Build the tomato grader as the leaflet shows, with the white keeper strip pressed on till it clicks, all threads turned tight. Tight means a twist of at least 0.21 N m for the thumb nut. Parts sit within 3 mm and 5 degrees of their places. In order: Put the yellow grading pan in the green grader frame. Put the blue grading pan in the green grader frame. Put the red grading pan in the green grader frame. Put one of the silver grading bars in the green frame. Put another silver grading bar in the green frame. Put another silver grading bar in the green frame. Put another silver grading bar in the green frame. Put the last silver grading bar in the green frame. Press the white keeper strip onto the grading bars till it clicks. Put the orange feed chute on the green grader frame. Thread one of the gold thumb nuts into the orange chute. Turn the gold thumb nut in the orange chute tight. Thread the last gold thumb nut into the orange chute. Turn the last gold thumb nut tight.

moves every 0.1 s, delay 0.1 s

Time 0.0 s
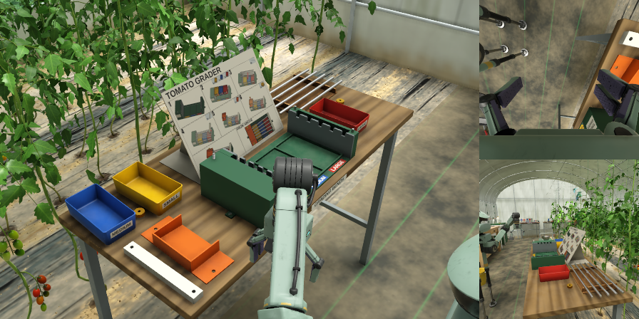C536 R522704427500600500413500550120e519686348

hold
R500498500
R500494500e500494500
R500488500e500487500
R500482500e500481500
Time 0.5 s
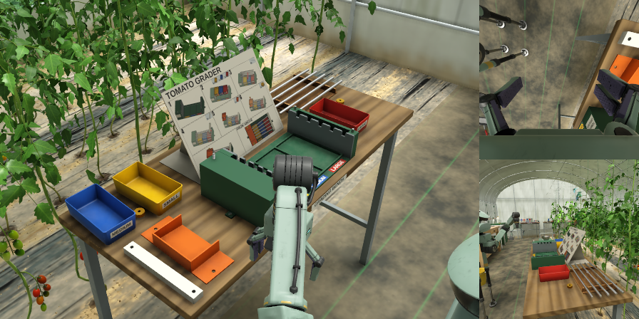C536 R522702427500600500413500550120e519685348

R500477500e500478501
R500473500e500476502
R500475500e500477501
R500476500e500477501
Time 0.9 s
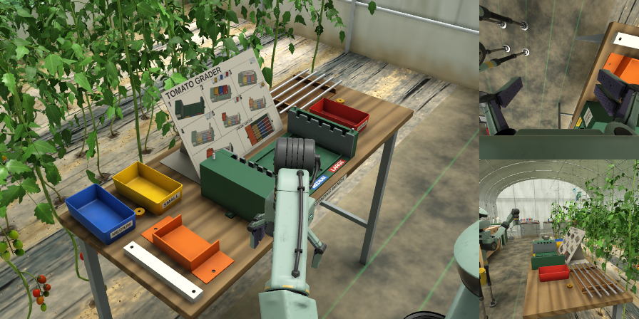C536 R522691427500600500413500550120e519676348

R500477500e500477500
R500478500e500478500
R500478500e500478500
R500479500e500479500
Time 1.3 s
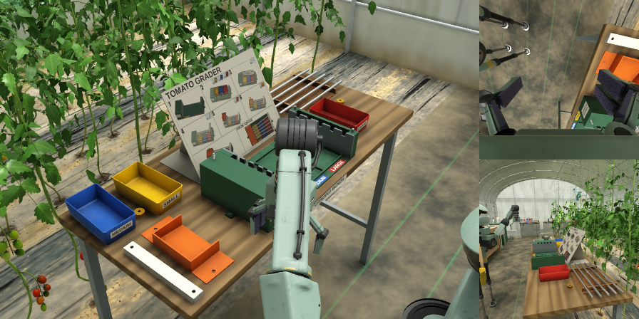C536 R522682427500600500413500550120e519666348

R500479500e500479500
R500480500e500480500
R500480500e500480500
R500481500e500480500
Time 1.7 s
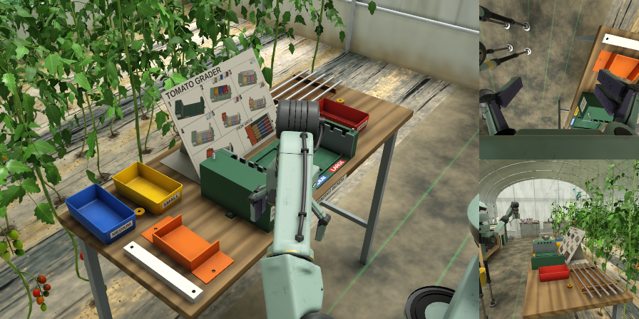C536 R522673427500600500413500550120e519658348

R500481500e500480500
R500480500e500480500
R500482500e500481499
R500486500e499482498
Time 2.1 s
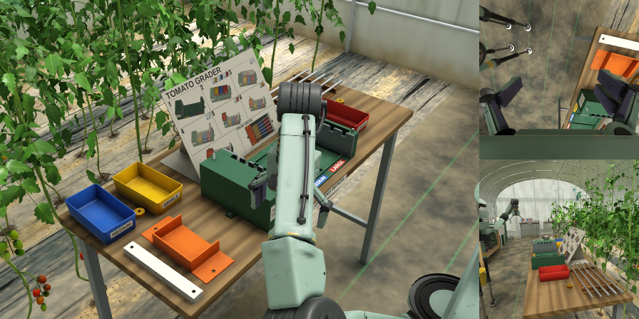C536 R522664427500600500413500550120e519649348

R500493500e499489498
hold
hold
hold
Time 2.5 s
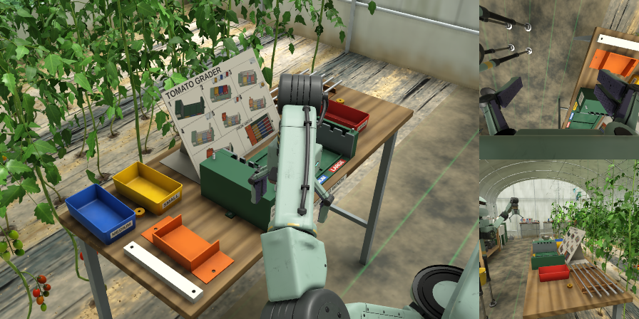C536 R522662427500600500413500550120e519644348

hold
R500499500
R497500501502499504460
R491502502504497512460
R485504502507495520460e503505488
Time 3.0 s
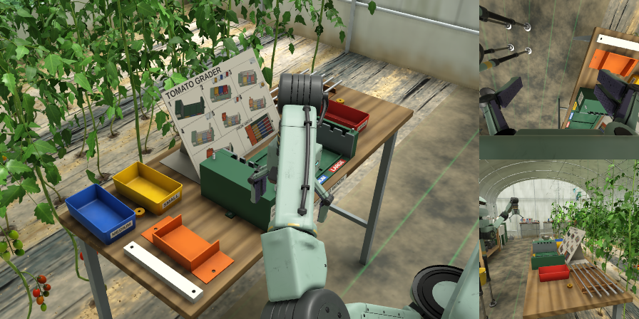C536 R521662427498600501413498549120e519644347

R481505503510494526460e502509484
R477505504513495529460e500515481
R476505504513497530460
R475505504513499530460e508514472
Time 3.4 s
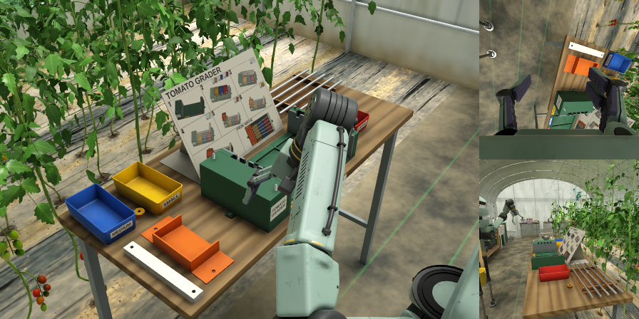C536 R514664428463592514417461540092e520648341

R474506505514502530460e510518469
R471506505515504528460e504531468
R467508506517507527460e500547468
R462509507518510525461e499564466
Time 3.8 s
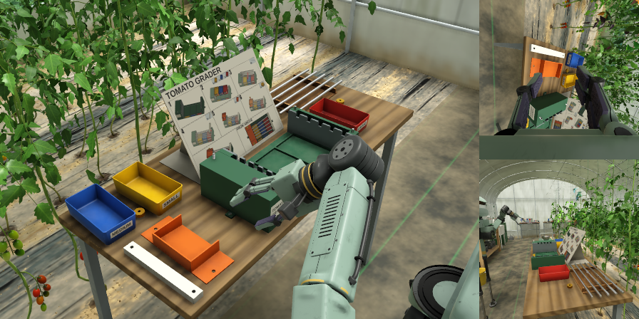C536 R502666431430564531443423528055e522656329

R459510507518513523500e501581469
R454512508517516521500e507595470
R452514509514520520500e515600480
R452515509508523520500e522583485
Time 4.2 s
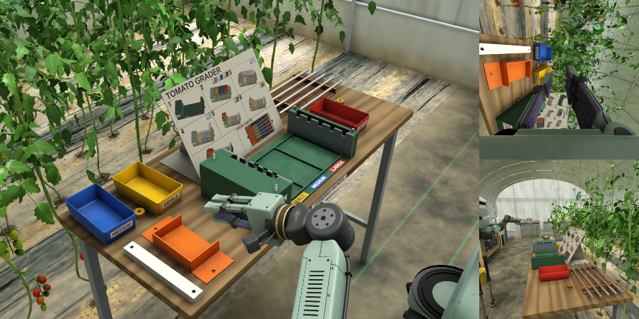C536 R485670434422527557476404512019e522688316

R453515509501524521500
R461513506496521520500
R471510504493516516500
R476509503491513513500e507446488
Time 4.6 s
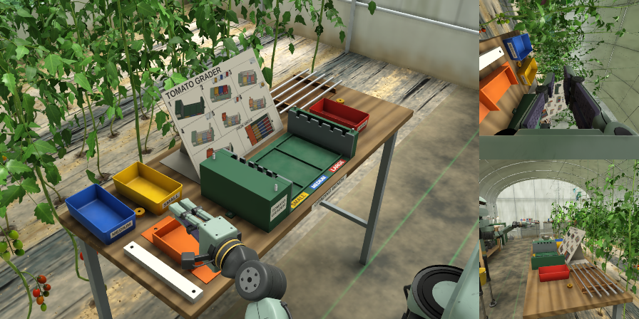C536 R467676439441504581508401511016e530709310

R480508502491511511500e506432495
R481505499493508508500e502451501
R485502499494505507500
R489503502493505506500
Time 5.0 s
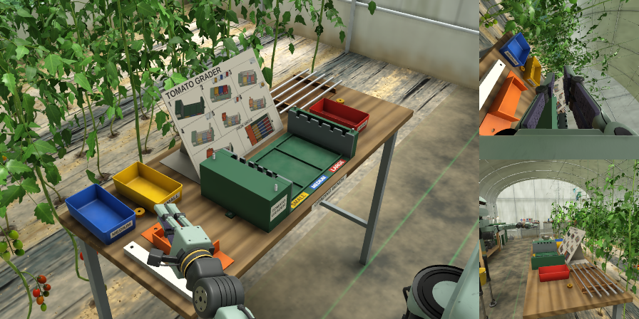C536 R459679440454505589527406519016e532686308

R491504502493505506500
R492503502493505506500
R491503501493505506500
R488504502491506507500
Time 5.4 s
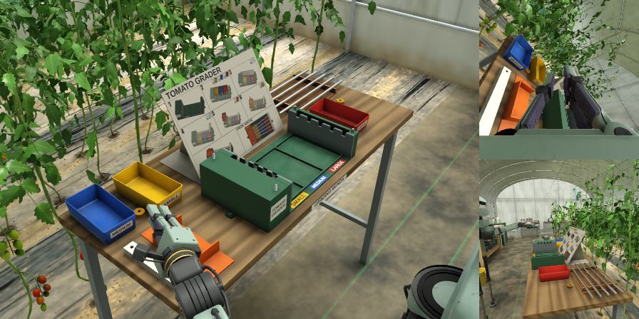C536 R455680440460510591537411526016e527698312

R480508503485508510500
R474510504478510514500e474493526
R472511505473510514500e475473525
R471511504470508514500e477459526
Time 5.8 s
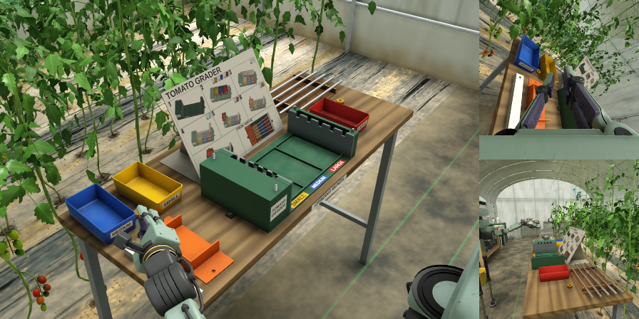C536 R447683442468524592553424538016e519702320

R471511504469505512500e481452527
R471510503468502511500e483446532
R471511503467498509500e486445537
R470511502467495508500e489447542
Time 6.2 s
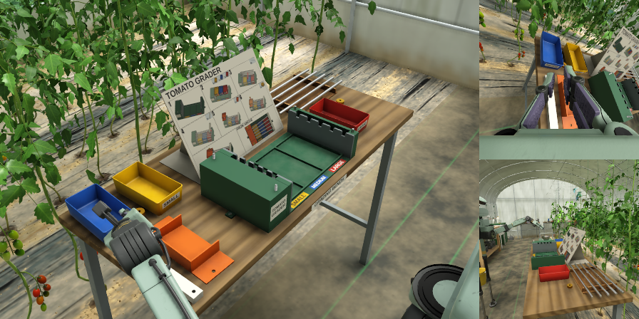C536 R435688444469556577569457559016e510684333

R471509502469492506500e489455548
R472509501471489504500e489469551
R478507501477488502500e490482546
R484505500484490502500e492492535
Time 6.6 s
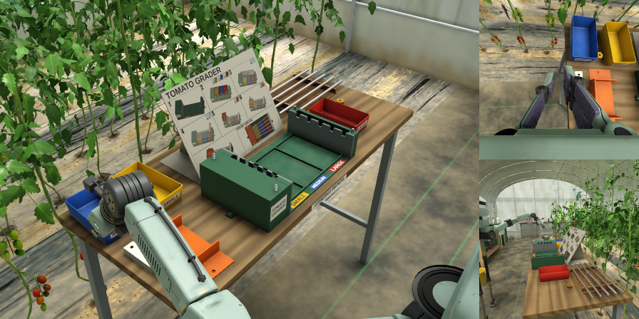C536 R423692445458580542565494576016e505666352

R492502500492494501500
hold
hold
hold
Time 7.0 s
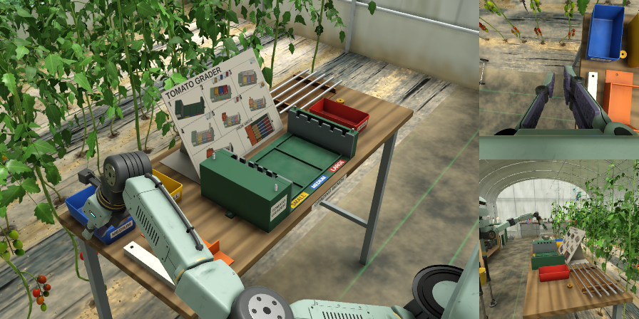C536 R419693445454585526558506582016e503664362

R499501500
R495501499500498502500
R487500498501495504500
R477499498503492508500
R467498496505488511500e500499503
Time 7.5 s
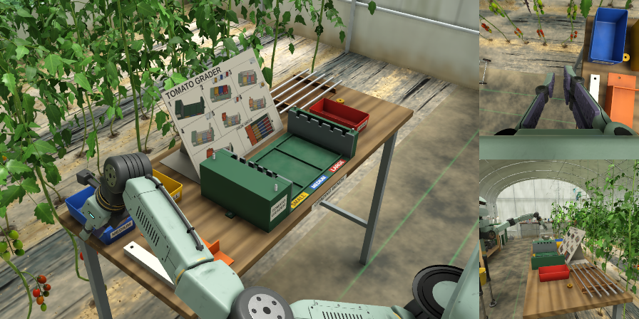C536 R416693445451583525555507583016e503664362

R459496495507486515500e501497503
R454491495509486519500e500498504
R451487495511487522500e499499505
R451482497512490524500e499499506
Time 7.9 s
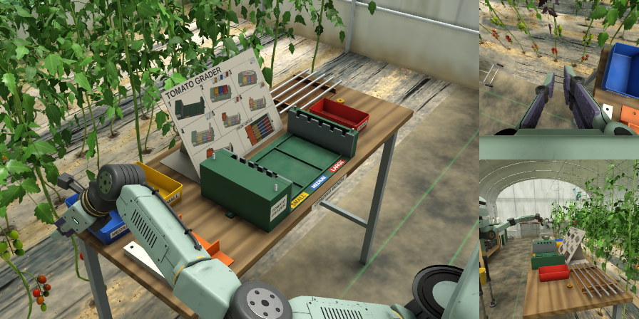C536 R400691443431569522536507593016e503664364

R455478501513495525500e499498506
R463478507513500525500e500498506
R472480513513506523500e500498506
R482487520511513518500e499499506
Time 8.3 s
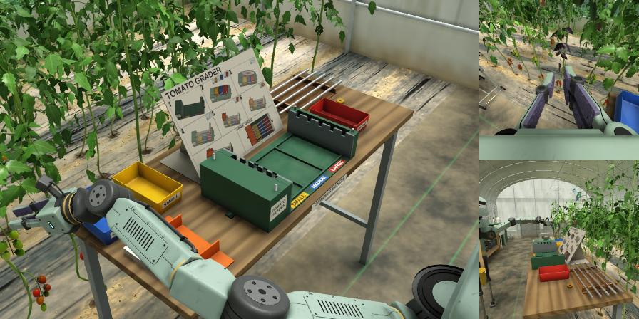C536 R381683444411537525527500596016e502663367

R492496524508517513500e499499506
R501508524504520507500e499500505
R508521523500522500500e499500506
R513530517497520494500e499500505
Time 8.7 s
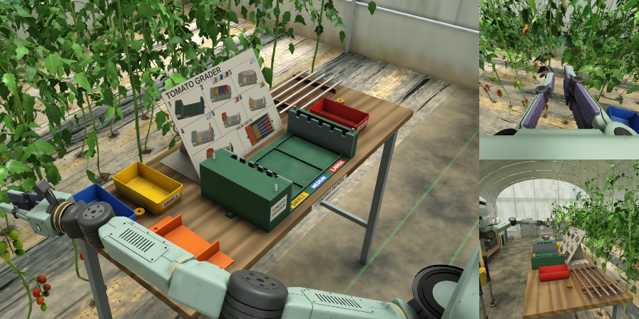C536 R377681453414516548548496588016e502663370

R516538510495518490500e500499505
R517543501492514487500e500498505
R516541495491511486500e500498505
R514537490490507486500e500498504
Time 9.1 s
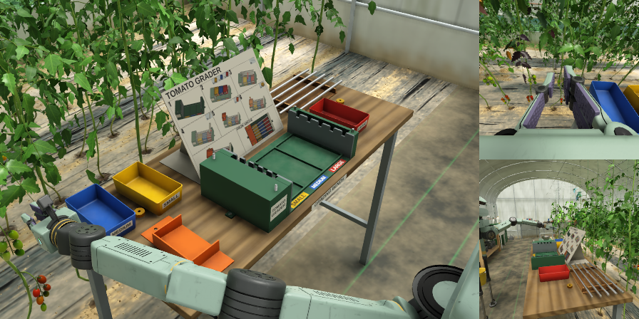C536 R383697457432530566568494573016e502662372

R511532488491504487500e500499504
R508523489493502491500
R505515492495501494500
R503506496
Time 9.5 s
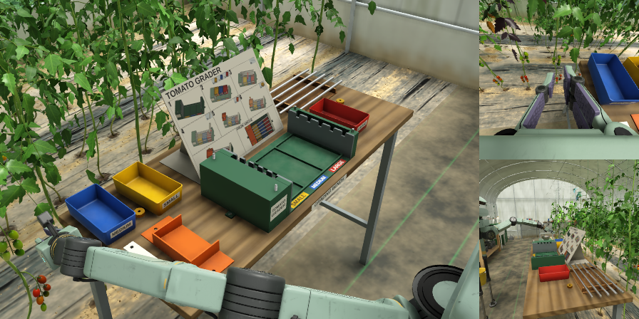C536 R388710453443549566572490569016e502662373

hold
hold
hold
hold
B501498500
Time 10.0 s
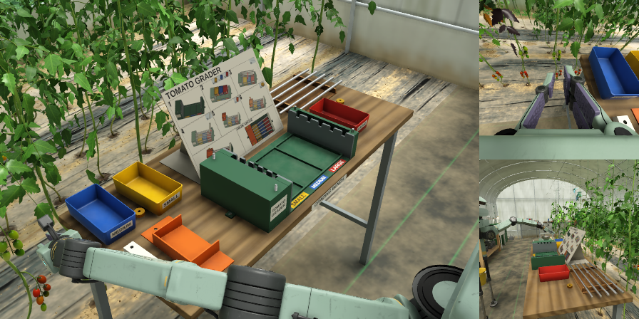C536 R388712452445552565572490569016e502661374

B503494499
B506489499
B508484498
B511479498
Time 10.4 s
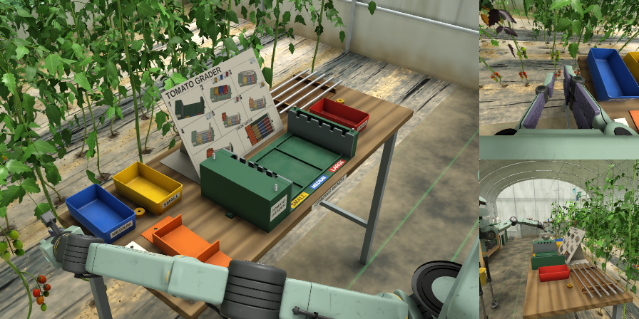C536 R389711456445552565572490569016e503661376

B513474497
B516469497
B518466497
B519463497
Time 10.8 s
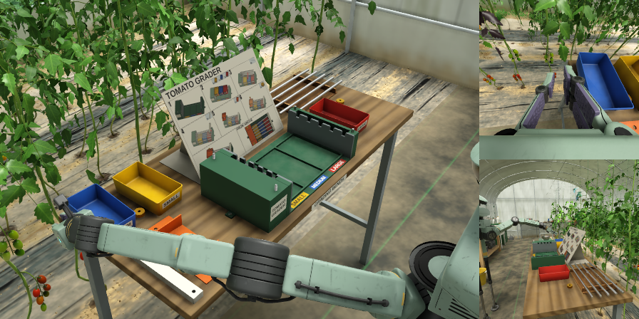C536 R392711470445552566573490568016e505661389

B520460496
R500500501 B521458495
B522457495
B523455496
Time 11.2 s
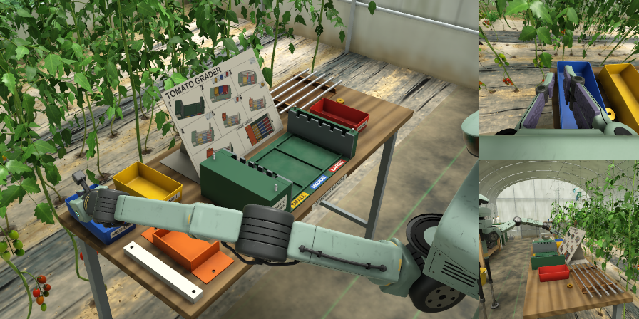C536 R397711492446552566573490567016e509661409

B523456496
B522457496
B521458496
B520460496
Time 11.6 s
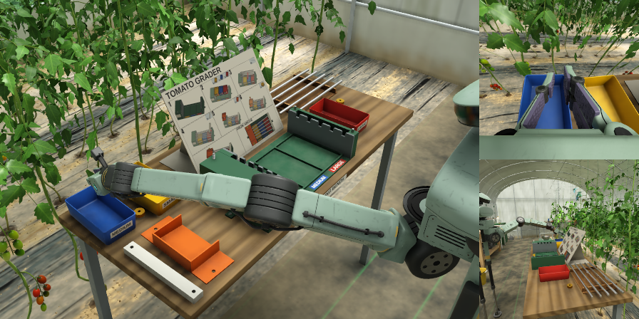C536 R403712516447552567574490566016e513661431

B519462496
B517466496
B516469497
B514474497
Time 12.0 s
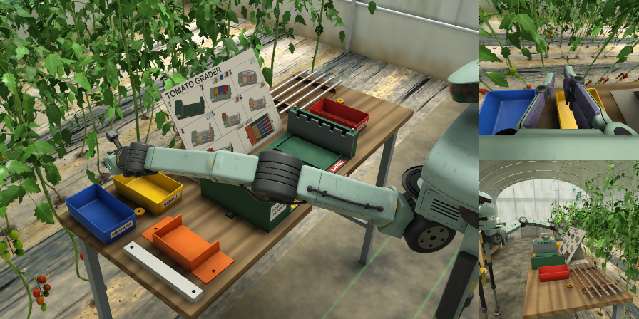C536 R408712536448552568575490565016e518661450

B511478498
B509483498
B506488499
B504493499
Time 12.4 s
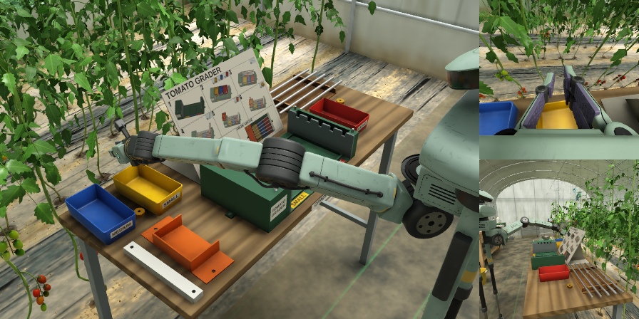C536 R411711547448552568575490565016e520661462

hold
hold
hold
R508495497498499499500
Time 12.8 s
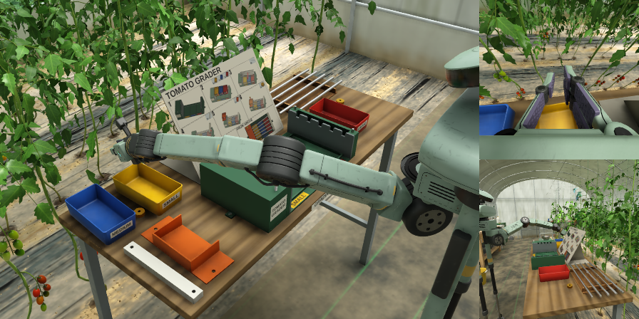C536 R411711548448552568575490565016e521661464

R516492495495498499500e511476494
R521492492494497498500e513472494
R521499491493497497500e512478491
R522503492492497496500e509487485
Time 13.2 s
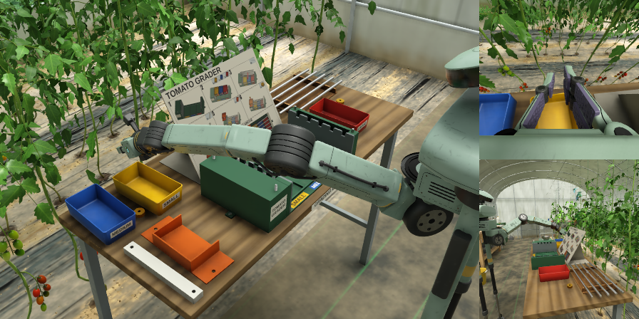C536 R418709545447557563573493568016e524653462

R523502492492497496500e506494479
R526500490491496496500e505496477
R527501489489495495500e505497480
R531502488488495493500e505498483
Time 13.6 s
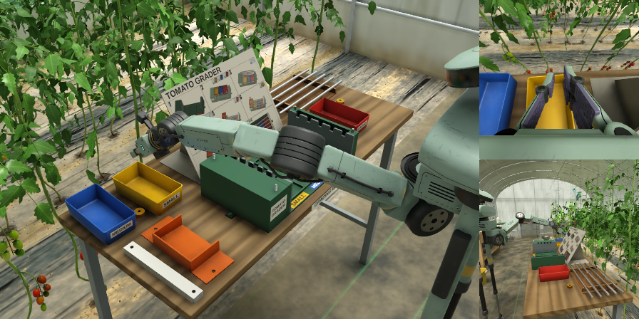C536 R428710542447567552569498572016e528649454

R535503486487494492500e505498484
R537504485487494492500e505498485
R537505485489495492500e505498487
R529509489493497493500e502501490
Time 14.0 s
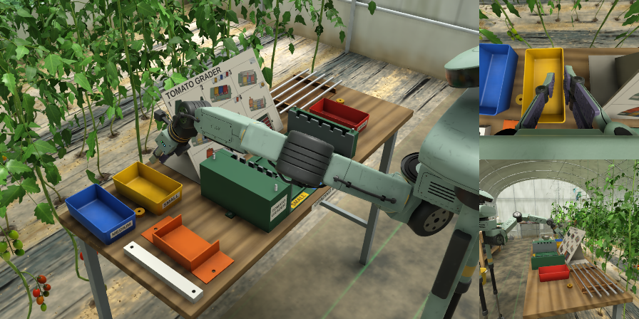C536 R443711536451580534563505577016e530647447

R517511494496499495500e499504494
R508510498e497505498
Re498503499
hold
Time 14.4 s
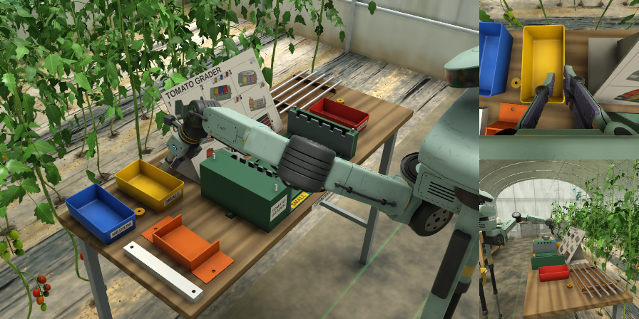C536 R450714533455584529562506578016e531648444

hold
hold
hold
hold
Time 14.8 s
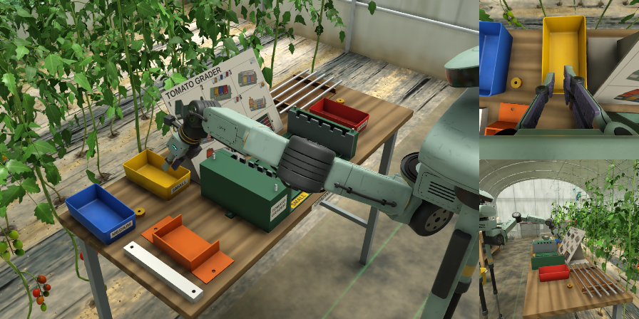C536 R450714533455585529562506578016e530648444

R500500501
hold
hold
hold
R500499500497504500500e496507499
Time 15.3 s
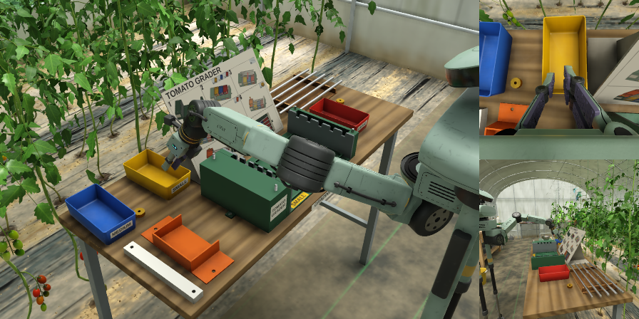C536 R450714534455585529562506578016e530648444

R501497500493509500500e492515498
R501496500490513500500e489521498
R502496500490515500500e488524498
R503497499489517500500e488525500
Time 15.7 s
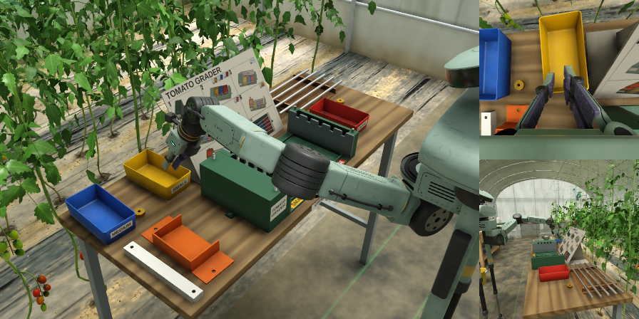C536 R450713533458587527570512570016e528653443

R503499498489517499500e489524502
R503500499490517499500
R503500499491517499500
R504500499491517499500
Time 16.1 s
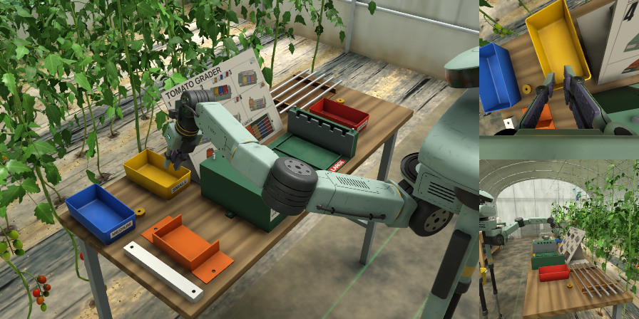C536 R451713533465591523585521548016e523662444

R504501499491517498500
R503502499491518498500
R503502499491518498500
R503502499492518498500
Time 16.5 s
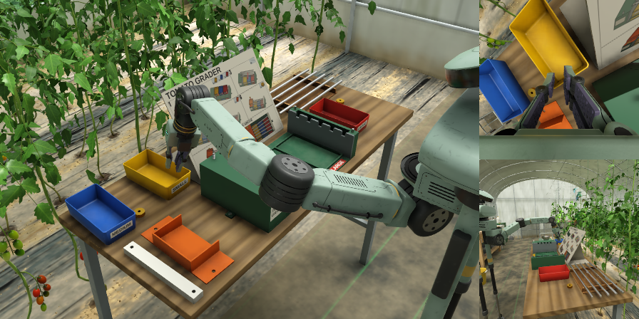C536 R453713532472594519595523522016e522663448

R503502499492518498500
R503502499492518498500
R503502499493519497500
R503503499493519497500
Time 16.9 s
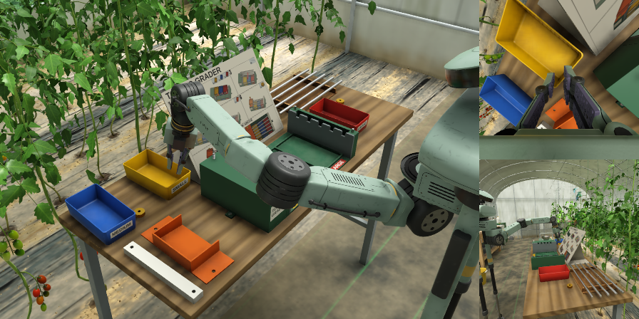C536 R454714532479597514597522493016e521664452

R503503499494518497500
R503503500494518497500
R502504499494519497500
R502505500495519496500
